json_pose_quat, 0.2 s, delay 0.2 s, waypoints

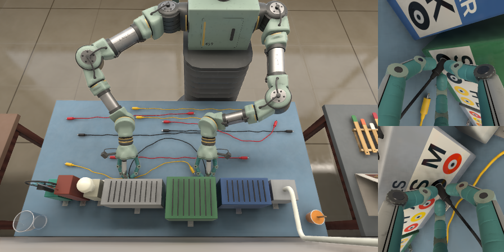R 640 -400 55, 80 0 -60, -60 0 -80, 17, tips 0 -14 144, 16 7 146, -15 7 146. L 642 -60 55, 80 -4 -60, 60 5 80, 16, tips 0 14 144, 16 -7 145, -16 -7 145. Base. Camera 855 -143 1007, -44 1 -90, 0 100 1
{"right": {"position": [0.640, -0.400, 0.055], "rotation": [0.315, -0.633, 0.633, -0.314], "gripper": 0.017, "thumb": [0.000, -0.014, 0.144], "index": [0.016, 0.007, 0.146], "middle": [-0.015, 0.007, 0.146]}, "left": {"position": [0.642, -0.060, 0.055], "rotation": [0.337, 0.622, 0.643, 0.294], "gripper": 0.016, "thumb": [0.000, 0.014, 0.144], "index": [0.016, -0.007, 0.145], "middle": [-0.016, -0.007, 0.145]}, "base": [0.000, 0.000, 0.000]}

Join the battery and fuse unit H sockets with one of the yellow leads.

{"right": {"position": [0.616, -0.403, 0.069], "gripper": 0.022, "thumb": [0.000, -0.019, 0.146], "index": [0.017, 0.009, 0.147], "middle": [-0.016, 0.008, 0.146]}, "left": {"position": [0.616, -0.057, 0.068], "rotation": [0.336, 0.622, 0.644, 0.290], "gripper": 0.022, "thumb": [0.000, 0.018, 0.146], "index": [0.017, -0.009, 0.146], "middle": [-0.017, -0.009, 0.146]}}
